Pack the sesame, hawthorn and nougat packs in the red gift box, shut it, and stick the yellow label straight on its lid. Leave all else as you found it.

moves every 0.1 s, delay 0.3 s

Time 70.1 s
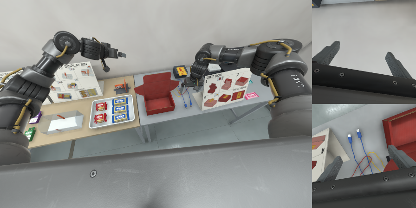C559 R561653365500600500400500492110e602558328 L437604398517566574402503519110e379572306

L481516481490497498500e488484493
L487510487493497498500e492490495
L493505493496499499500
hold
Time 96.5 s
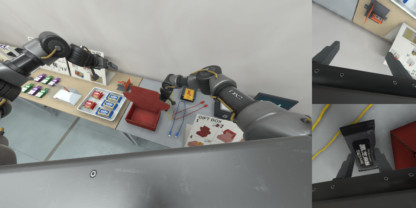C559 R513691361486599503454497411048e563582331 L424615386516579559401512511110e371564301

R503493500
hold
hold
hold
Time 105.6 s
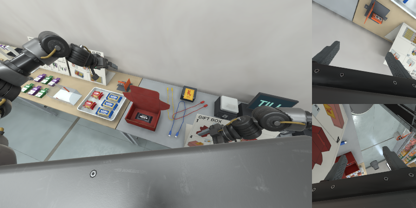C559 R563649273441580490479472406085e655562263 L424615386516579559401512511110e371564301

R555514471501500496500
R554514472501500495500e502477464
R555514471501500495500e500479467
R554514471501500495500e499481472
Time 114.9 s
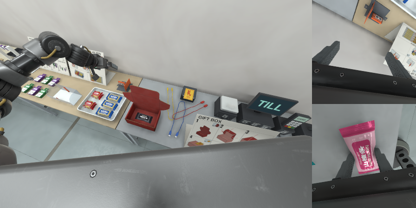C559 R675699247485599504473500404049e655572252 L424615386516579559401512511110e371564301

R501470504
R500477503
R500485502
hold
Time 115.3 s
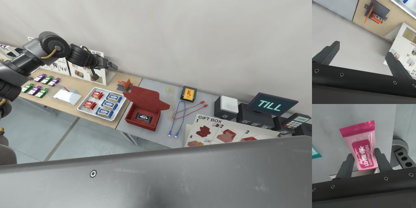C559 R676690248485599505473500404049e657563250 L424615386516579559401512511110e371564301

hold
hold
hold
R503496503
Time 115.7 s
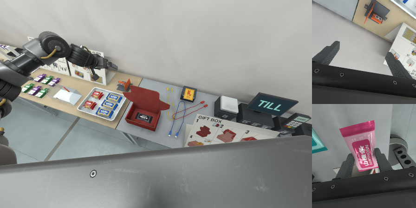C559 R676683249485599505473500404049e658556248 L424615386516579559401512511110e371564301

R506492508500500499500
R512486515501500498500
R515481520502500497500
R522473526503500496500
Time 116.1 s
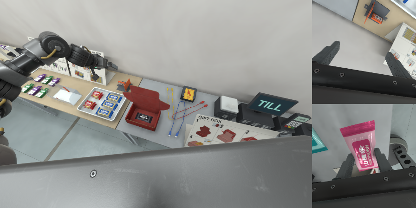C559 R677682250485599505473500404049e658555247 L424615386516579559401512511110e371564301

R525468532503501496500
R527464536503501496500
R524463539503501496500
R516463540503500497500
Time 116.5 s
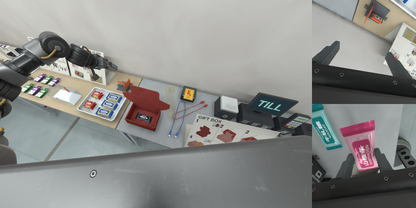C559 R684673259490599508473505404049e658548245 L424615386516579559401512511110e371564301

R507464542503500498500
R495466542502500500500
R485468543502500502500e499491497
R475469544502500503500e499493498
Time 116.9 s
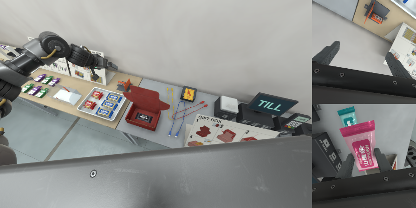C559 R691659274494599512472509404049e658542243 L424615386516579559401512511110e371564301

R469469545502500504500e500497499
R466470544502500505500e500499502
R465470545502500505500e500501507
R464473543501500505500
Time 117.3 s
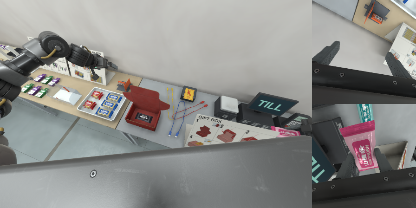C559 R684647291491599514472511405049e658538243 L424615386516579559401512511110e371564301

R462475541501500505500
R458480537501500506500
R454485533501499506500
R450491527500499505500
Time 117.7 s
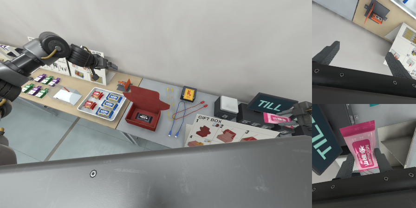C559 R671637307485598516471511405049e658540245 L424615386516579559401512511110e371564301

R447497522499499505500
R442502518499500505500
R440506516499500505500
R437507514499500505500
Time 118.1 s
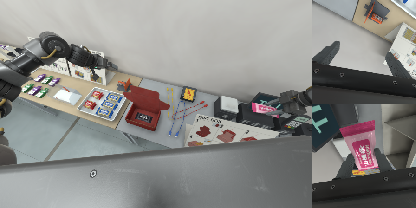C559 R652633319479596516471510405049e658544250 L424615386516579559401512511110e371564301

R439508513499499505500
R438507513499499505500
R439508514499499505500
R438507514498500505500
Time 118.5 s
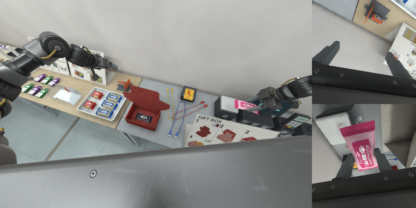C559 R629635325473595515471507405049e657551256 L424615386516579559401512511110e371564301

R438507514498500505500
R439507514499499505500
R439508513499499505500e483528534
R439507511499499505500e481526534
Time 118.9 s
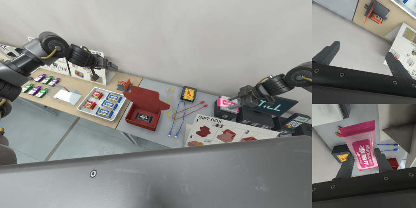C559 R606638330467593513471503404049e654563267 L424615386516579559401512511110e371564301

R439505509499500505500
R438503505499500505500
R438501500498500505500
R439498494498499504500e478514530
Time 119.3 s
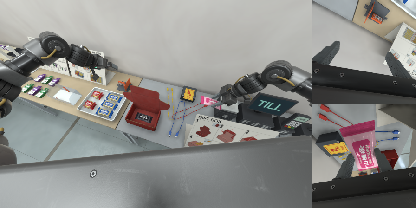C559 R583640335461591511472500404049e647573280 L424615386516579559401512511110e371564301

R440496490498499504500e477509530
R440494485499500504500e475508530
R439492483499500504500e473507531
R440492481498500504500e469507532
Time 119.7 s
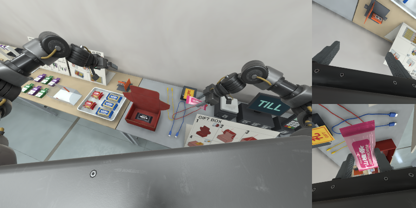C559 R560640334456589509472496404049e639580292 L424615386516579559401512511110e371564301

R441492482498500504500e465503534
R440493481498500504500e461503535
R440493482498500503500e455504536
R441495484e452502536
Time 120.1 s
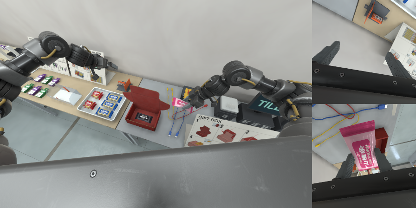C559 R537638328451587507472493404049e627582304 L424615386516579559401512511110e371564301

R443499487e447500534
R446507491500500498500e443499532
R450515496501501496500e439496529
R454525503503501492500e433496526
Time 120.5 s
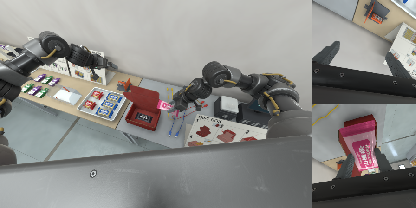C559 R514636322449586506472490404049e610583318 L424615386516579559401512511110e371564301

R457532509504502488500e428491524
R460539513505502485500e425495518
R463542516505502484500e423500509
R465543516505502484500e424500503
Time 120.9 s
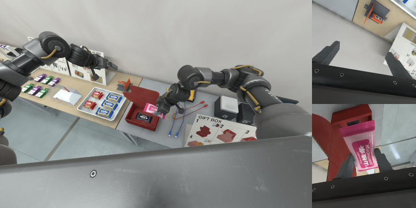C559 R496644323458590509470495405049e585582329 L424615386516579559401512511110e371564301

R467540515505502485500e426497498
R472534513505502487500e435499493
R477528511504501489500e447504489
R484520508502501492500e463504490
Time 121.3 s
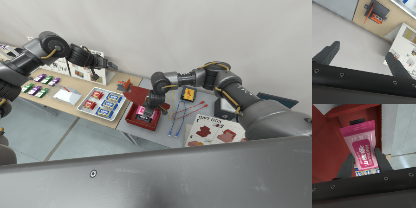C559 R483660329477596515468507405049e556581331 L424615386516579559401512511110e371564301

R489514505502500495500
hold
hold
hold
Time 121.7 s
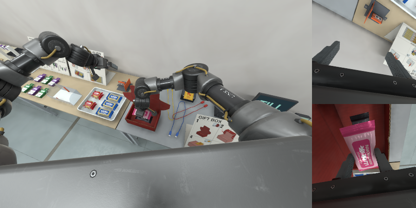C559 R476669332488598518468514406049e542582328 L425615386516579559401512511110e372564301

R500500500
R500500500
hold
hold
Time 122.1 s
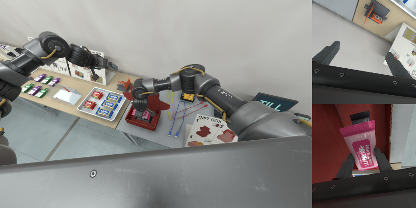C559 R475670333489598519469515406049e539582327 L424615386516579559401512511110e371564301

R500504501
R501509502
R501519503
R502528504
R502535505
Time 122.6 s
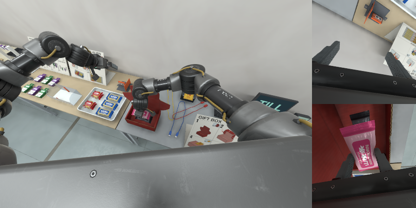C559 R475671333489598519469515406049e539583327 L424615386516579559401512511110e371564301

R502535505500501500500
R501531503
R501527501500500500500
R500520501
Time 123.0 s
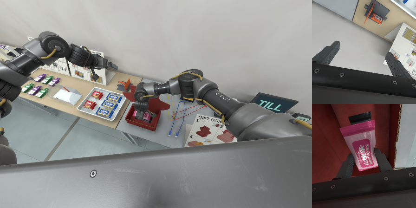C559 R475682335489598519469515406049e538590324 L424615386516579559401512511110e371564301

R500514501500500500520
R500507500
hold
hold
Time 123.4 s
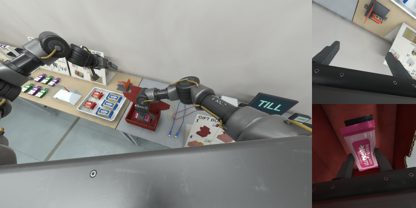C559 R475691335490598519468515406049e537595321 L424615386516579559401512511110e371564301

hold
hold
hold
hold
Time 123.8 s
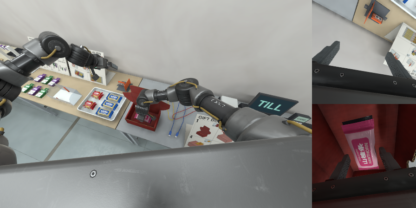C559 R475692335490598519468515406069e537595321 L424615386516579559401512511110e371564301

R500495500
R500489499e500491505
R501480498
R502473496499500501511
R505463494498499502500
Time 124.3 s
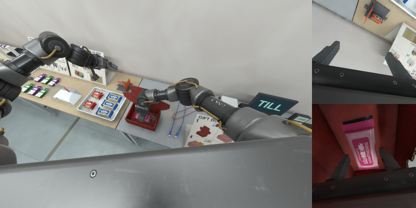C559 R475691335490598519468515406069e537594322 L424615386516579559401512511110e371564301

R508456490497499503500
R513449487495499504500
R517447484494499505500e533472518
R521445481492499506500e537464519
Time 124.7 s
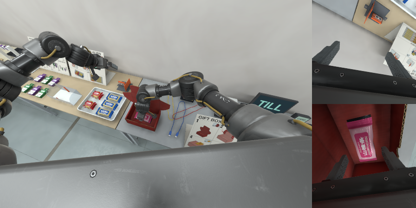C559 R477678333487598517469512406080e543587326 L424615386516579559401512511110e371564301

R525446479491498507500e539459517
R528448479491498507500e543463513
R531452482492498506500
R535459488493499505500
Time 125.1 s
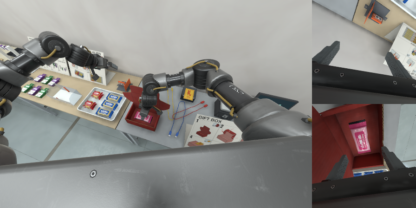C559 R484657326479597509469502405080e556575333 L424615386516579558401512511110e371564301

R541466495494499504500
R548477502
R554485508
R558492513
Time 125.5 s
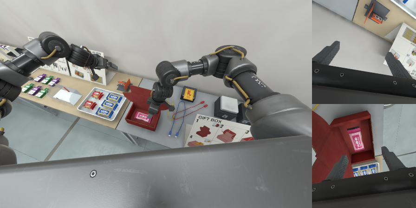C559 R497641321472596500471492405080e574565335 L424615386516579559401512511110e371564301

R561496516500499499500
R562499518e559490478
R562499518501499498500e557490475
R562498518e553492472
